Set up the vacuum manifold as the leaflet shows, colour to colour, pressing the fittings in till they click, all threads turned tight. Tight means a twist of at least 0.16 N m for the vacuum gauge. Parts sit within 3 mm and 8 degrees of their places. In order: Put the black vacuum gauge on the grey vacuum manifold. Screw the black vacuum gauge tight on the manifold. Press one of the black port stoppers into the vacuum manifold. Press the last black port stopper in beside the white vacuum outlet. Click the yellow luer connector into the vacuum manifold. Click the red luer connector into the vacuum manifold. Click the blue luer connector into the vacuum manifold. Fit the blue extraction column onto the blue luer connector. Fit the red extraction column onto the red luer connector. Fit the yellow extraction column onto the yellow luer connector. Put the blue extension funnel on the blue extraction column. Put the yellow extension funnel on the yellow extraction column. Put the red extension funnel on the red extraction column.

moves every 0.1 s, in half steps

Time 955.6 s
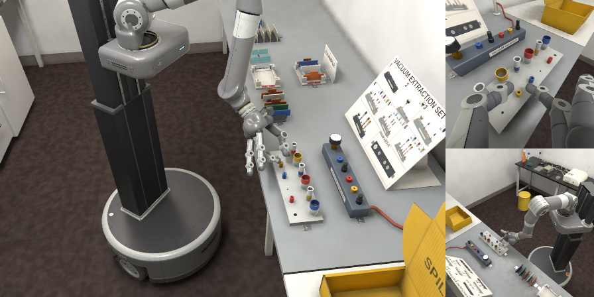C542 R545735500557558441429498429023t500476676i530618663m500522678r470624657e518601566

Ri500505496
Ri500504496
hold
Ri500504496
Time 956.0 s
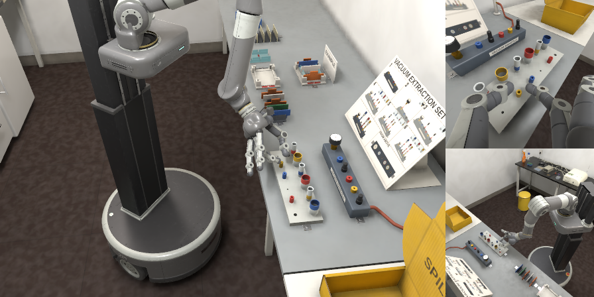C542 R545735500557558441429498429023t500476676i530621660m500522678r470624657e518601566

Ri500503497
hold
R500502500
R500512500i500503497
R500524500
R500530500i500503497
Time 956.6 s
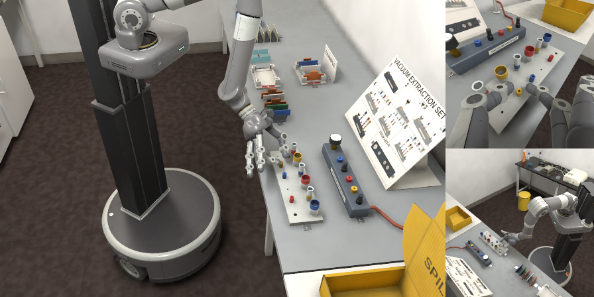C542 R545738500557558441429498429023t500476676i530619662m500522678r470624657e519604566

R498528500t500505500i500506495m500496500
R498518500t500506500m500495500
R498510500m500495500
R500506500t500506500m500495500
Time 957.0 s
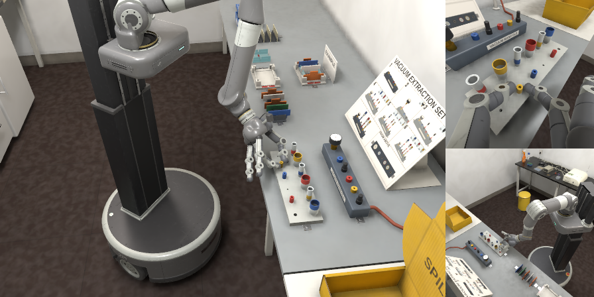C542 R545742500557558441429498429016t500480676i530623659m500519678r470624657e520608565

R500502500t500506500m500495500
Rt500501500m500499500
R498498500t500506497i500499501m500489495r500497502
R500490500t500513493i500495504m500478489r500494505
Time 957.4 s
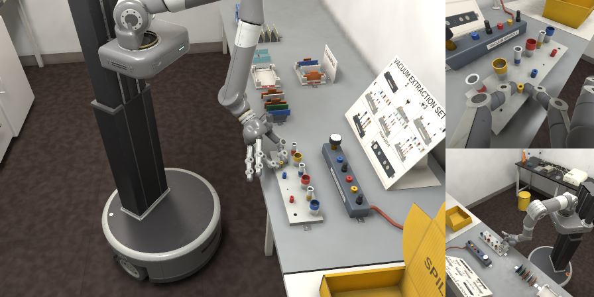C542 R545743500557558441429498429010t500483676i530624658m500517679r470624657e520608565

R500478498t500519491i500491507m500471485r500492506
R504458496t500517492i500491507r500492506e488458508
R512444490i500492506r500492506
R533436479500498502500i500492505r500492505
